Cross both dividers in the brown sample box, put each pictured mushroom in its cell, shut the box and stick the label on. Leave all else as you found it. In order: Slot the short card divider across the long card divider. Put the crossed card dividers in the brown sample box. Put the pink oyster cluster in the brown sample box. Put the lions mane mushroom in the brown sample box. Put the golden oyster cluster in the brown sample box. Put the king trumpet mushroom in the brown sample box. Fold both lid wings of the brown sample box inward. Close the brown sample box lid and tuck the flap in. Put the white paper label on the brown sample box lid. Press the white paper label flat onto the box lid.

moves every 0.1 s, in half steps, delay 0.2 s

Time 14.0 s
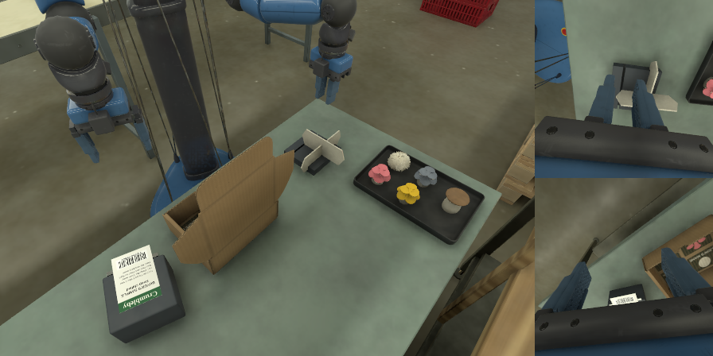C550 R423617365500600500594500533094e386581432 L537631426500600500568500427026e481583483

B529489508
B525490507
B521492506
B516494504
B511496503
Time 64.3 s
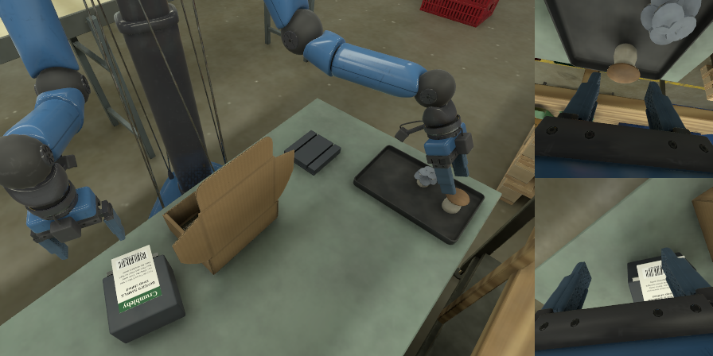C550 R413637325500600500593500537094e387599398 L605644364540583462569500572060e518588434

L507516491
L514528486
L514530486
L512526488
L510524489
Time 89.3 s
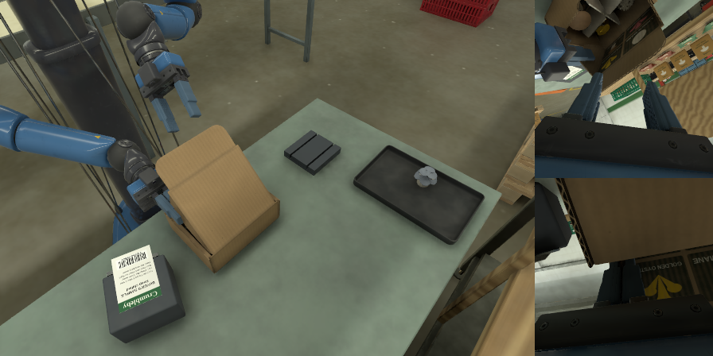C550 R454638338570506429571498570007e340601383 L456605374541558430581442499055e438598491

L503498482533516493500
L506500475531516492500
L509500465531516492500
L517500452532516491500
R500502498 L523502441532516489500
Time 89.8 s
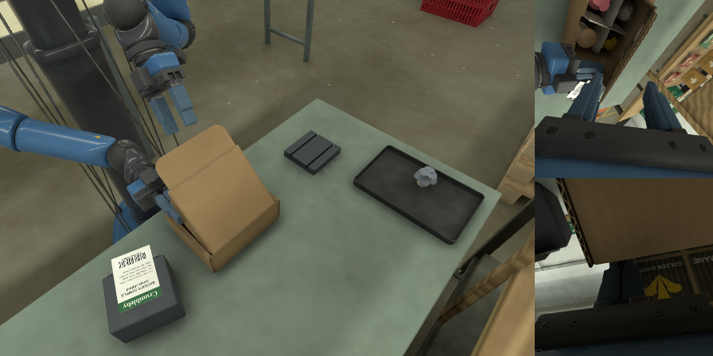C550 R454638338570506429571498570007e340601383 L456604368537575444574441469055e435603470

L526502435530516488500
L525504439528514490500
L512516461517510494500
L493526493508504497500
L482532514506502503500
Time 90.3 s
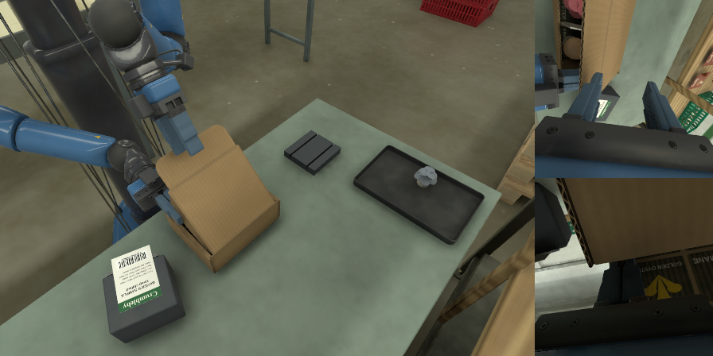C550 R454638338570506429571498570007e340601383 L462605352537585462562447443055e436601441

L481536519505500507500
L486540516507500507500
L493546509509500507500
L500550502509500507500
L505548497507500507500
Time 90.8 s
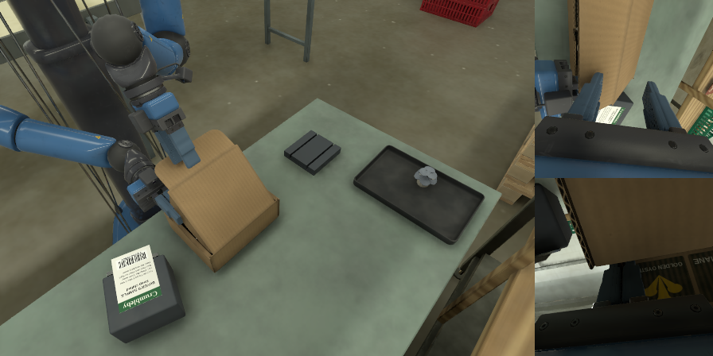C550 R454638339570505429571498570007e340601383 L458614355534588467563453438054e436602443

L507538495505500507500
L507526495505500507500
L502504502
L495484509502500500500
L493484507
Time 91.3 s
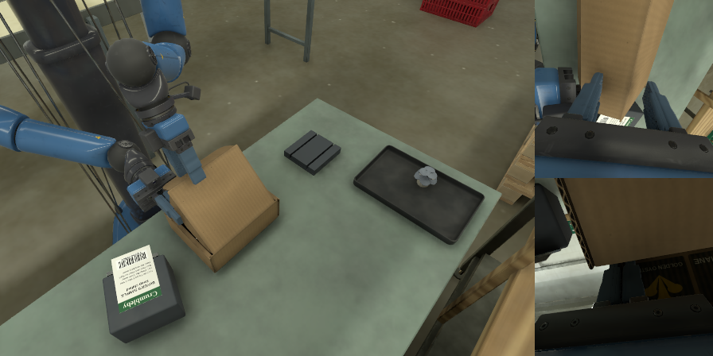C550 R454638339570506429571498570007e340601383 L459623354528592472566461436054e437602443

hold
hold
hold
R500502500502500500520
hold
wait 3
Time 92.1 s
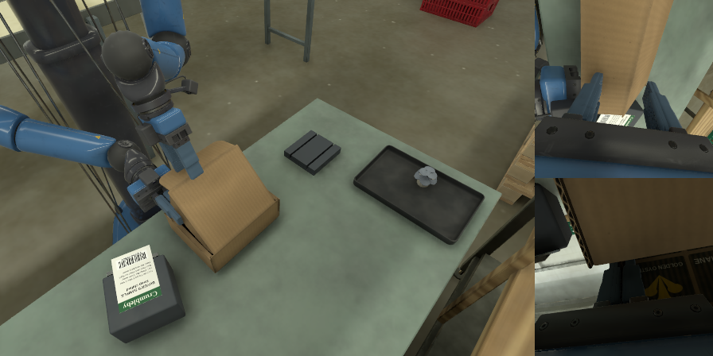C550 R454638338570506429571498570007e340601383 L458620355528592473566461436054e436602442

hold
R493498507500498500500
R480496523500494500500
R468496536500490500500
R464498541500490500500
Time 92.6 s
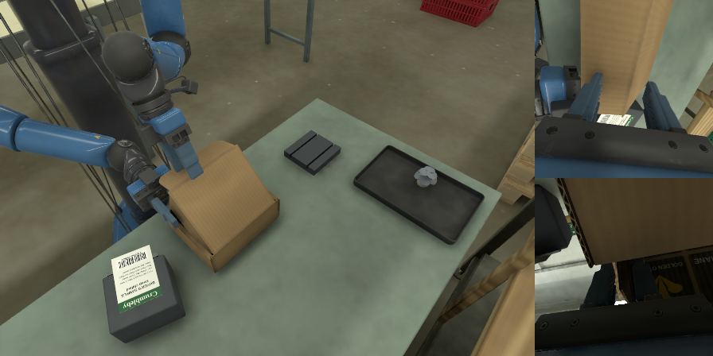C550 R454638339570507429571498570027e339601383 L458620355528592473566461436055e436602442

R465496531502494502500
R466492509507502509500
R468488485510512514500
R468486467512520518500
R468484457515524520500
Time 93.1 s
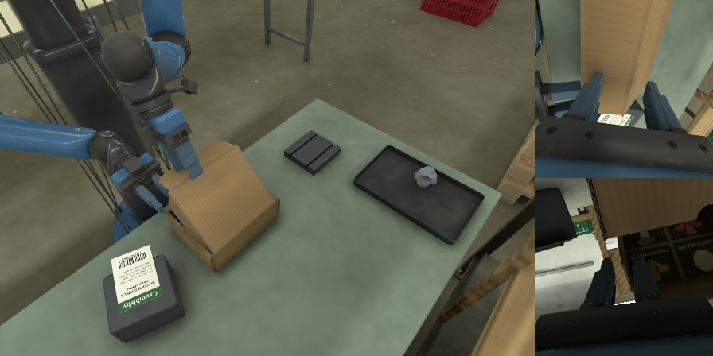C550 R444637347573511433567498574027e328597380 L458620355528592473566461436055e436602442

R469484453519522521500
R474484454521518521500
R489484454525508520500
R506484460530496515500
R520486471529484506500
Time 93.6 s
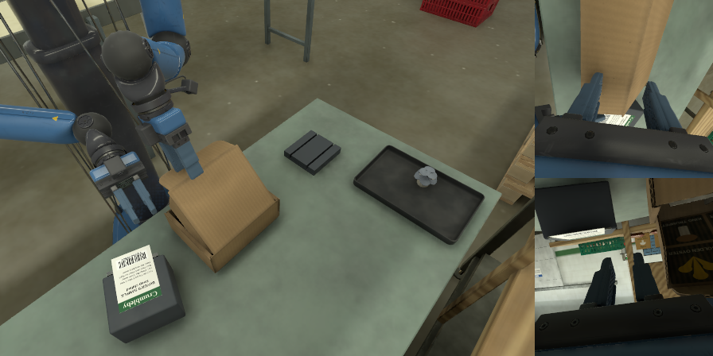C550 R436632336556535424580501560027e325596385 L458620355528592473566461436055e436602442

R529488478528478502500
R535488483527476498500
R541492486527474498500
R545498482528476502500
R554502478529480506500
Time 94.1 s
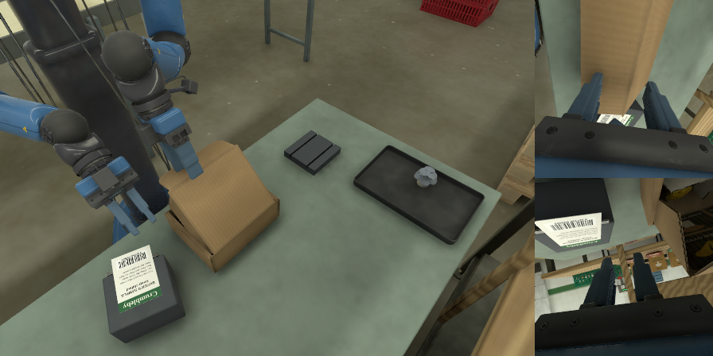C550 R441629327562556445571489569027e334598396 L458620355528592473566461436055e436602442

R563510473530484513500
R569516468530488517500
R572522464529492520500
R571528468529492522500
R573532472528488518500
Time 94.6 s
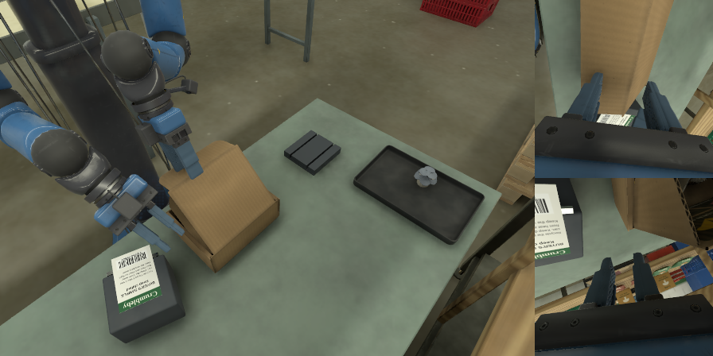C550 R457630320564572474561473575027e358603385 L458620355528592473566461436055e436602442

R567534482527482510500
R556532492524476502500
R544532500521474495500
R538532506520472489500
R534534513518476488500
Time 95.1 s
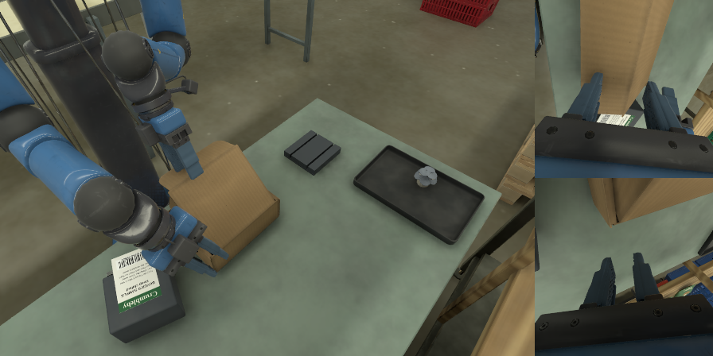C550 R476639314556583503553461575027e382599364 L458620355528592473566461436055e436602442

R532538527511482492500
R527540538507490497500
R518536541502496498500
R507526535
R494512529
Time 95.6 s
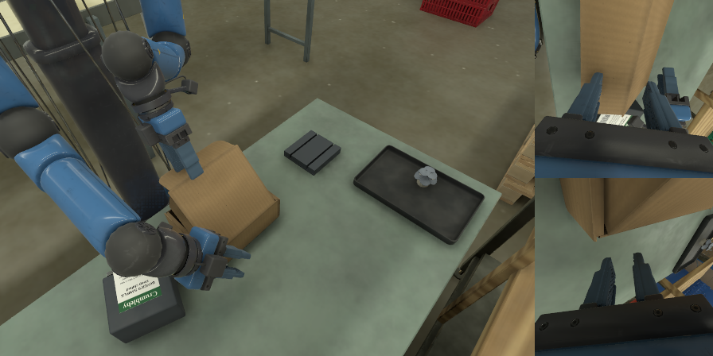C550 R485649319559577526535447578027e391594357 L458620355528592473566461436055e436602442

R485502520
R481500517
R486500514
R493500507
hold
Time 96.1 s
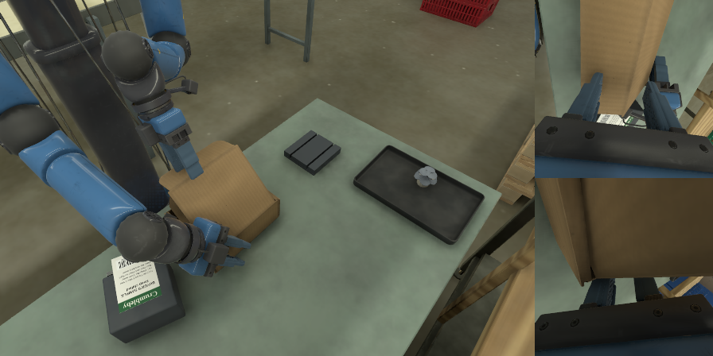C550 R483653327559576526534447578027e387597361 L458620355528592473566461436055e436602442

hold
L504512503502500502500
L503526505503500505500
L503534505505500505500
L506534503505500505500
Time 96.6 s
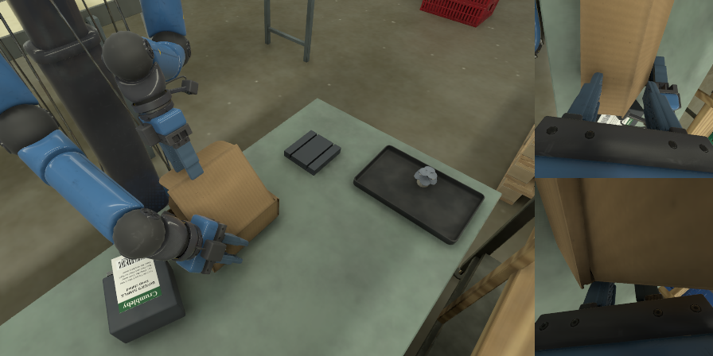C550 R483652328559576526534447578027e386597362 L458621355527593473566462435055e437602443

L506532501505500505500
L507534497
L509532493504500503500
L509532493
L507528493498500498500
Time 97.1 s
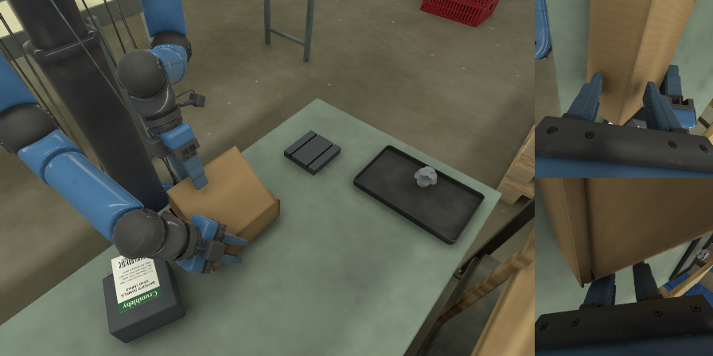C550 R483652328559576526534447578027e386597362 L459630356522595478568469434055e437602443

L505524497493500493500
L502524500488500486500
L498524502483500481500
L495524505483500481500
L495522505486500486500
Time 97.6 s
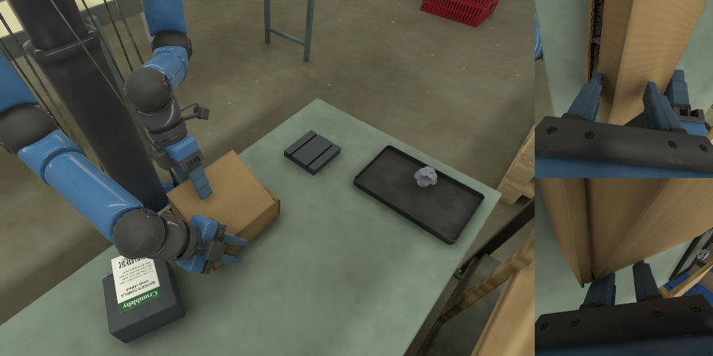C550 R483652328559576526534447578027e386597362 L460637355525593475567464435055e437602447

L495518505498500498500
L495514503511500510500
L495512503519500519500
L495512503525500526500
L495514503526500528500
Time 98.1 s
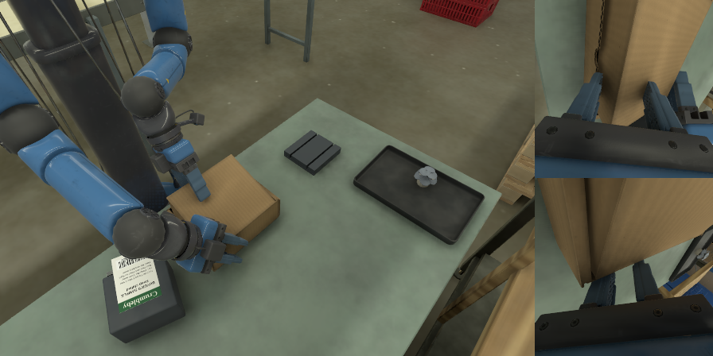C550 R483652328559576526534447578027e386597362 L458642357529591472565460436055e436603451

L495512503526500528500
L495512503526500526500
L498512502525500526500
L498510502521500521500
L500508502516500514500
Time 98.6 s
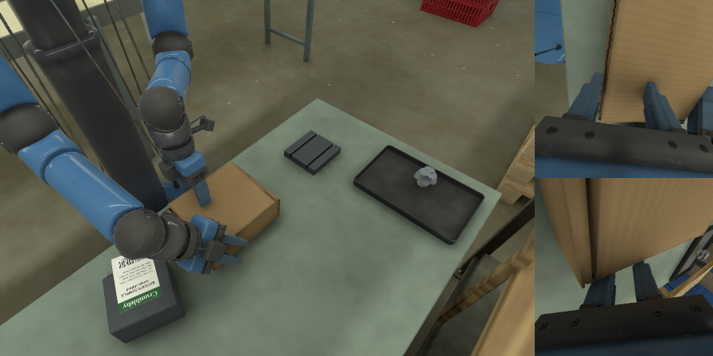C550 R482653328559576526534447578027e386597362 L457645358507599493571490430055e439601439

hold
L500502502502500502500
hold
hold
hold
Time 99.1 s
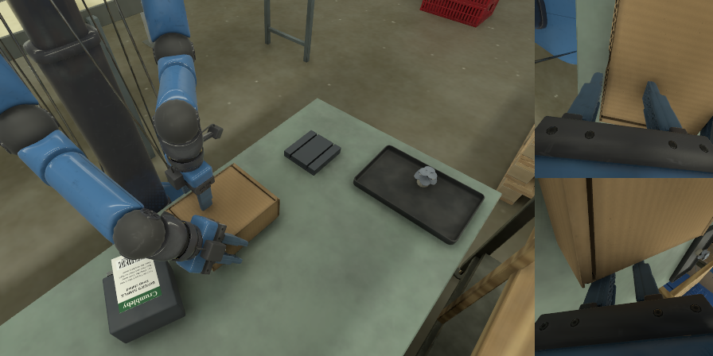C550 R483653328559576526534447578027e386597362 L457646358495600505571507430055e442599432

R506490485500500500507 L500476502500500500460
R513476470 L502452502502498502460
R502452462500502500500 L510454501501486508460
R483438465502506498500 L518472503500476512460
R477444491505516495500 L521488505500470514467
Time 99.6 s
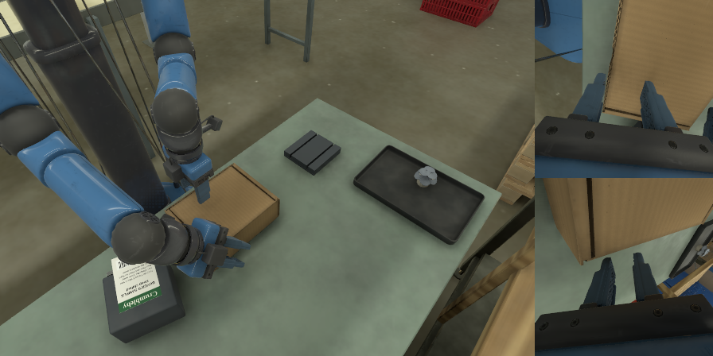C550 R484649323559576526534447578027e388596360 L457640358494600505572508431040e442598432

R477460519507528493500 L521500505500468516500
R479472535507534491500 L521502507500468516500
R478480537507534491500 L523500507500468516500
R479486533507534491500 L523502505500468516500
R478490527508534489500 L524502503500468516500
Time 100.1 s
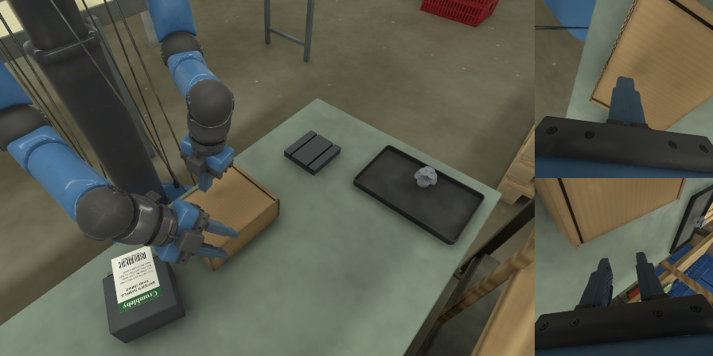C550 R478637325568572515547441566034e379600366 L463638360478598500587520455000e446598432

R475494519508532489500 L523500505500468516500
R474496512507532491500 L523498505500468516500
R473500506507534491500 L523498507500470514500
R470504500508534489500 L525496508500470516500
R470506498507534491500 L525496510500468516500
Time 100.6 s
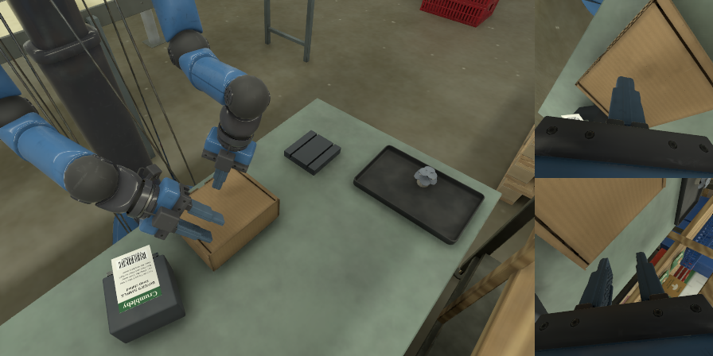C550 R471635330576565497559433544034e365603380 L470638361464593491593534483000e450598434

R470506498505534491500 L525494510500468516500
R468504499505534491500 L525492510498468516500
R465502501507534491500 L527492510497470518500
R465500503507534491500 L527490512499470518500
R465500505505534491500 L527490512499470518500
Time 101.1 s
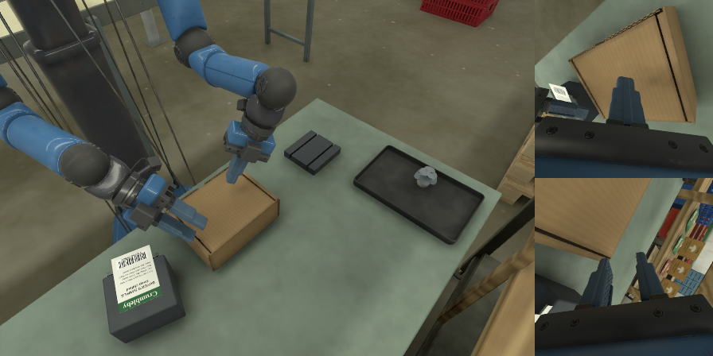C550 R462636330577558473563424516034e350602390 L478636364454585476586550512000e454599438

R465498507505534491500 L527490510499470518500
R464498509508534489500 L527490508499470518500
R464496511508534489500 L527488508499470518500
R462496513505534491500 L529488508497470520500
R460496510505534491500 L529488506497470520500
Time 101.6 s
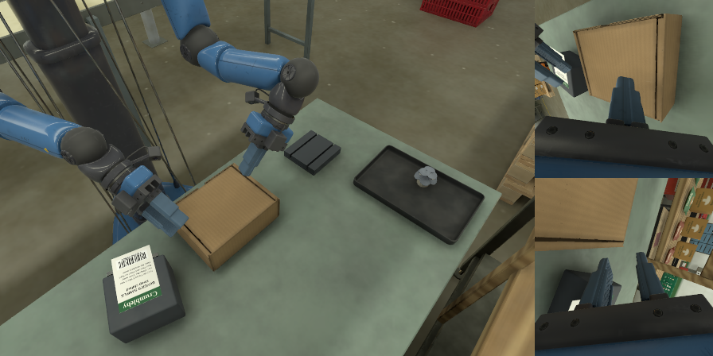C550 R453636332571554455558419494034e340600393 L485634366448577463571563533000e456599441

R461498506505534491500 L528490504497472518500
R458502500505536491500 L524492503498478514500
R456504496506536489500 L518492501498484512500
R455508489506534489500 L508496499499492506500
R454510485506534489500
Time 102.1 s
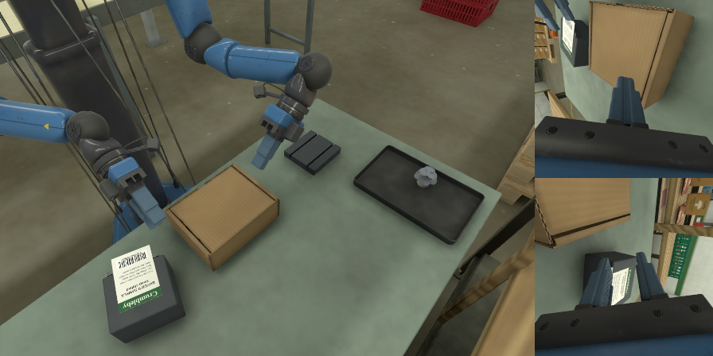C550 R442635334558551436545415472034e331598390 L492631368448568448549574546000e458599444

R450514481505534491500
R451518479505532491500
R460516480505526493500
R474512486503520494500
R487506492
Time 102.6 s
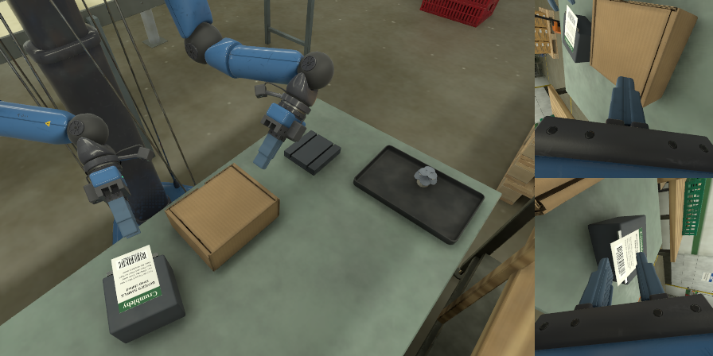C550 R429639329541550424526413457034e327597389 L492631368448567447547574547000e458599444

hold
hold
hold
R506508489
R511514477
R512516475
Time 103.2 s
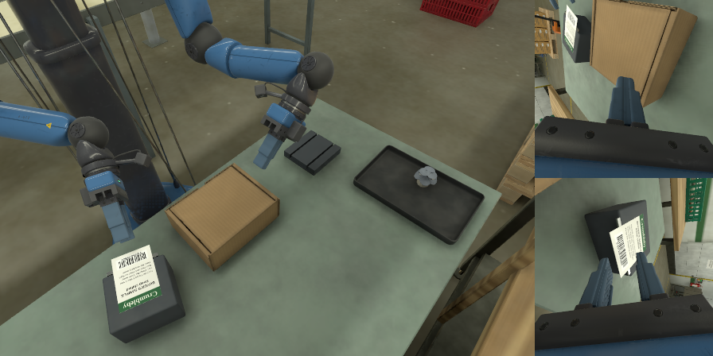C550 R426640327537550422521413455034e328597390 L492631368448567447547574547000e458599444

R509514477
R509512479
R509510481
R506506489
hold
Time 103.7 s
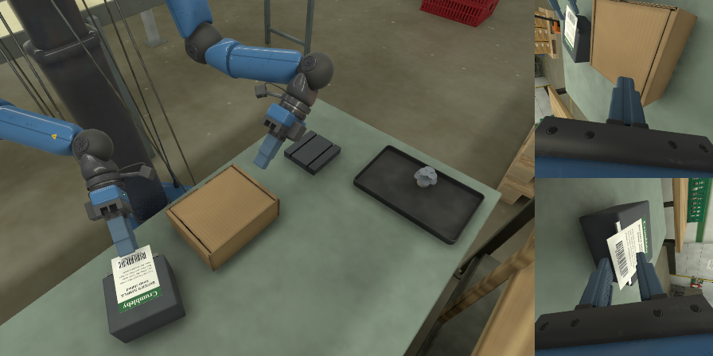C550 R429644321537550422521413455034e333599392 L493631368448567447547574547000e458599444

hold
hold
R498498500500502500496
hold
hold
hold
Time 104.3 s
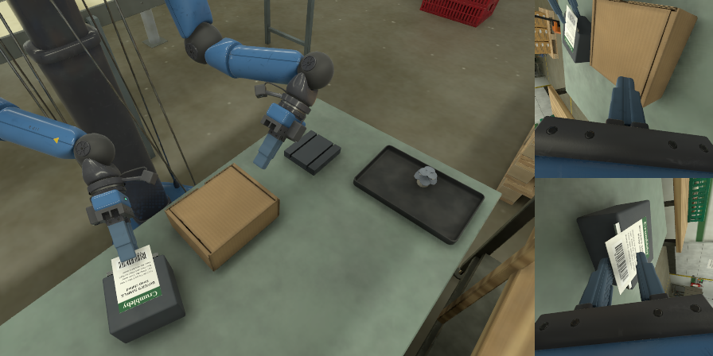C550 R429645320536550421521413455034e334599392 L492631368448567447547574547000e458599444

R500500500500500500496
hold
R500500502500500500496
hold
R500500500500500500496
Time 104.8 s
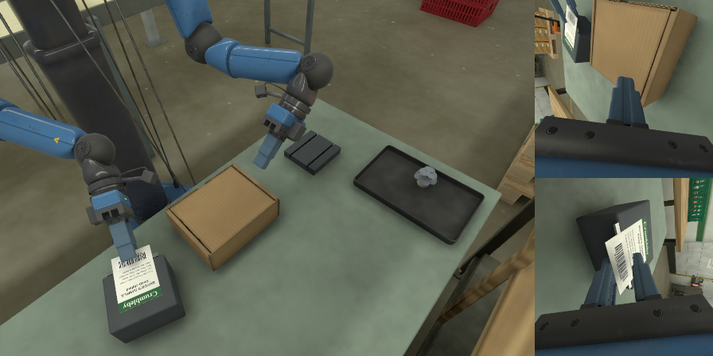C550 R429645320536550421521413455022e334599392 L492631368448567447547574547000e458599444

hold
R500500500500500500496
hold
R500498500500500500496
hold
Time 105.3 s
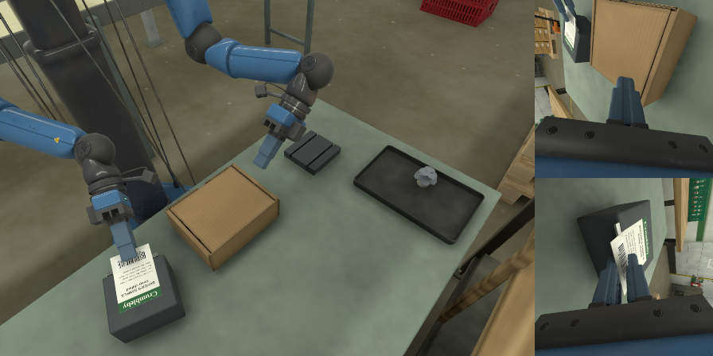C550 R429645320536550421521413455014e334599392 L492631368448567447547574547000e458599444

R500500500500500500497
R500500500
R500504500502500500497
hold
R498502502
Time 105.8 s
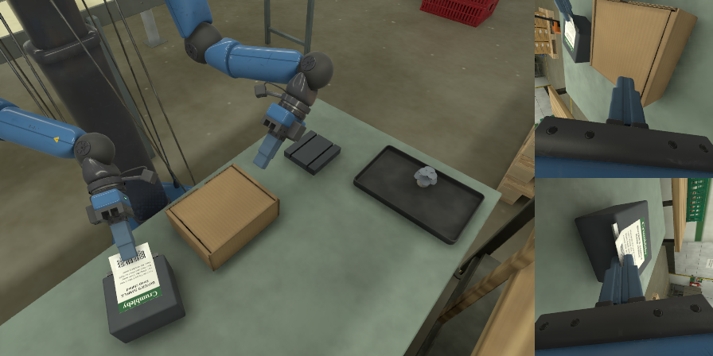C550 R430644319536549421520413456001e334599392 L492631368448567447547574547000e458599444

R500486500
R503468496
R503458494
R501456494
R503456494
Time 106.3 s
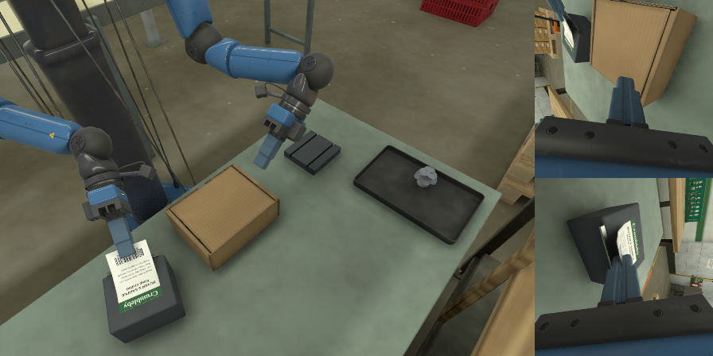C550 R430639319536550421521413454000e334599392 L493631368448567447547574547000e458599444

R503456494
R503456496
R502452502500496500500
R504446511500490500500
R513452520500482500500
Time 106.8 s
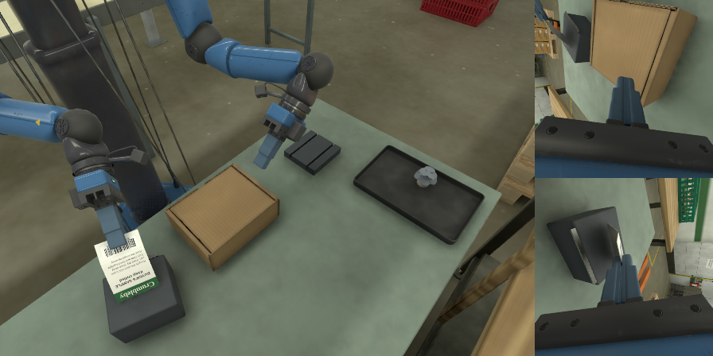C550 R431627318536551422521414454000e335599392 L493631368448567447547574547000e458599444

R525468524500472500500
R533482525500466500500
R533488525500464498500
R533490525500464498500
R531490525500464500500
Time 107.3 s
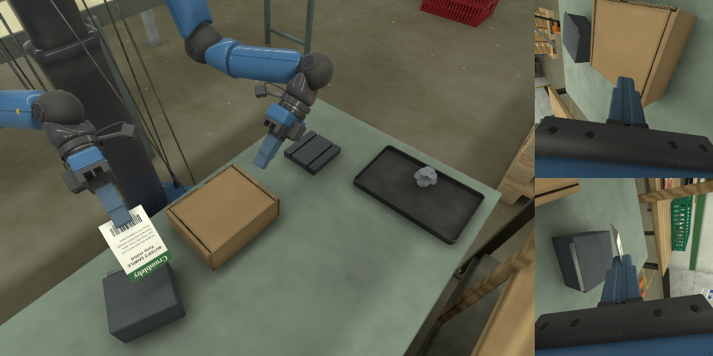C550 R437617324554551433532414460000e333598394 L492631368448567447547574547000e458599444

R529492524500464500500
R527496524500464500500
R525498526500464500500
R525498526500464500500
R525500526500462500500
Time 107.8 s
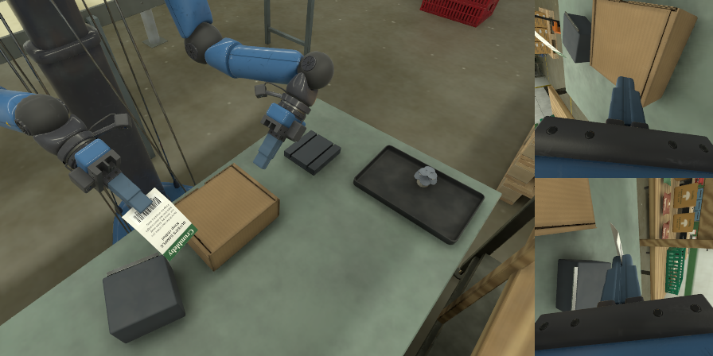C550 R445615330573551454543414473000e334598398 L492631368448567447547574547000e458599444

R525500526500462500500
R525500526500464498500
R525502524500464498500
R527504524500462500500
R527506524500462500500
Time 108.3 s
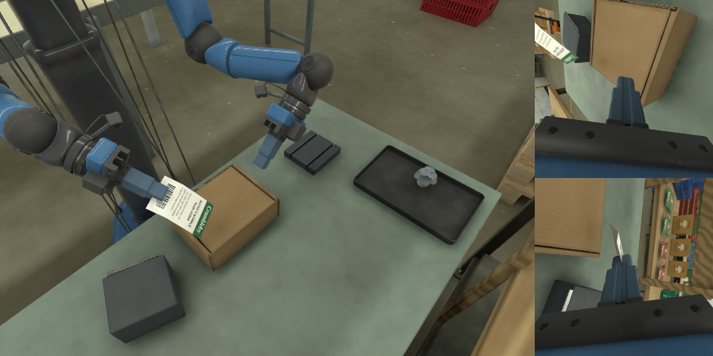C550 R451616337585550482549413489000e341600399 L492631368448567447547574547000e458599444

R525508524500464500500
R523508524500464500500
R523508522500464500500
R523510520500464500500
R523512520500462500500
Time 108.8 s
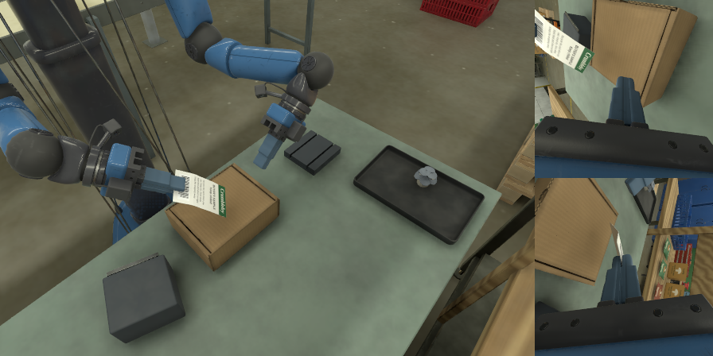C550 R458618344586550512549413507000e351602392 L492631368448567447547574547000e458599444

R522512517500464500500
R522512515500464500500
R520512513500464500500
R519514511500464500500
R519516509500464502500
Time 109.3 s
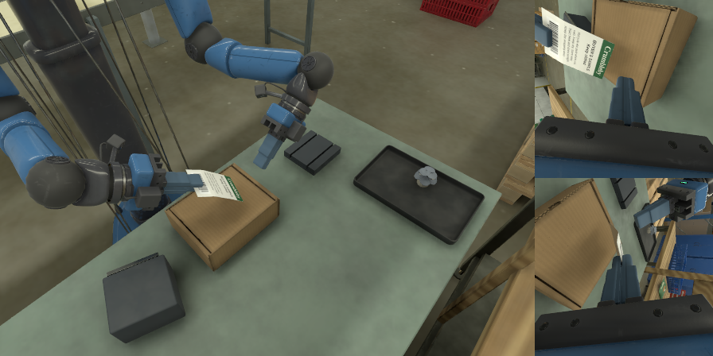C550 R465621349577549541544413523000e362603381 L492631368448567447547574547000e458599444

R515514506500468502500
R511510506500476500500
R506506503500486500500
hold
R500498500
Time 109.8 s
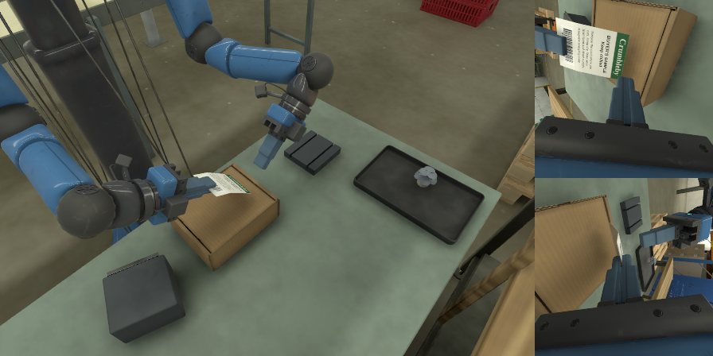C550 R469625350562550561536413534000e374601370 L493631368448567447547574547000e458599444

hold
hold
R496516497
R494534497 L498500498
R493538495 L482506483
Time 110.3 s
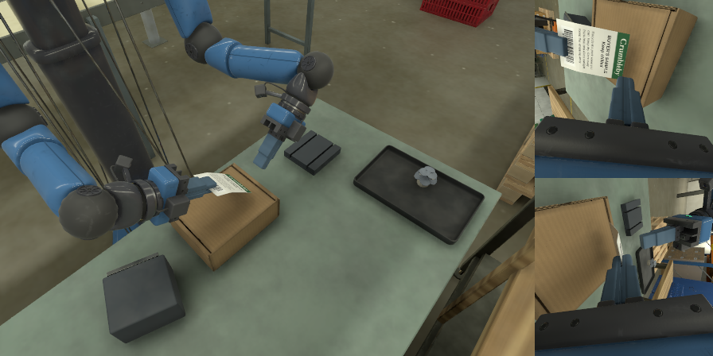C550 R469625350561550561535413535000e375601369 L492631368448567447547574547000e458599444

R493536495500502500500 L464514466
R493532495 L456520455500502500500
R493528495 L454524453
R493526493498500500500 L461526460
R493526493 L468528469
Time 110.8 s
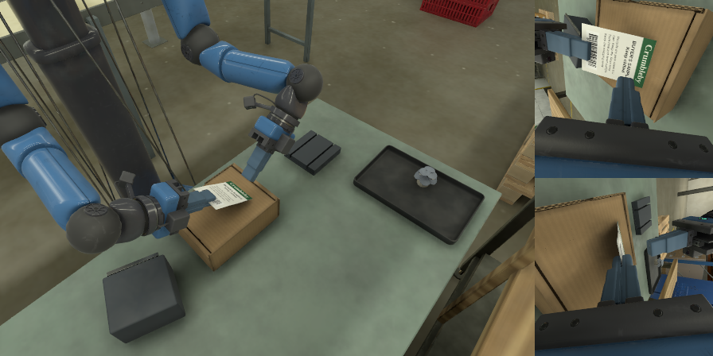C550 R467635349562550561536413534000e374601369 L485634360447567448548574547000e456599443

R495526495 L474528474
R495522495 L477528478
R496512497 L484524486
L493520495
R500500500 L498516500
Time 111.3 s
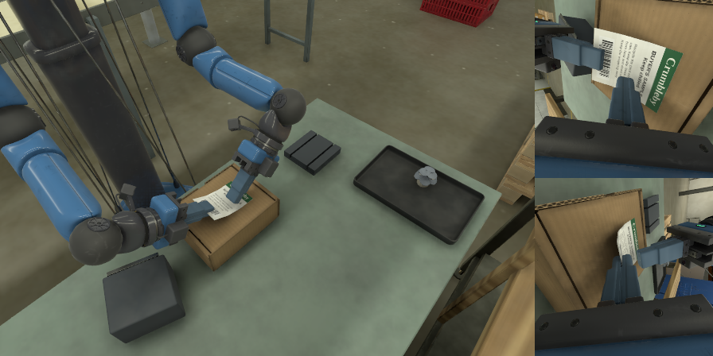C550 R465642347562550561535413535000e374601369 L477643352447567448548574547000e453599441

L500514500
hold
hold
hold
R500500500502500500514
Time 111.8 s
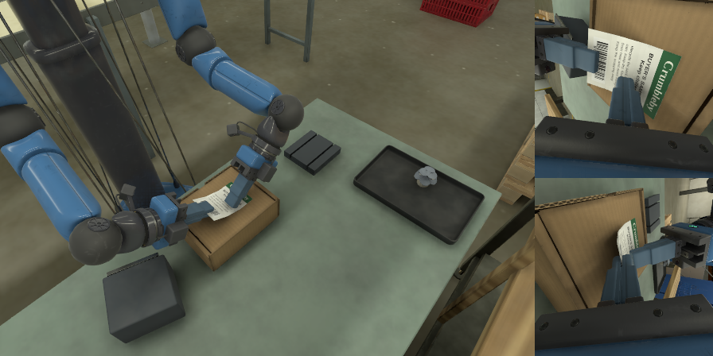C550 R465642348562550560535414536000e374601369 L476645352447566447547575546000e453599441

hold
hold
hold
hold
hold
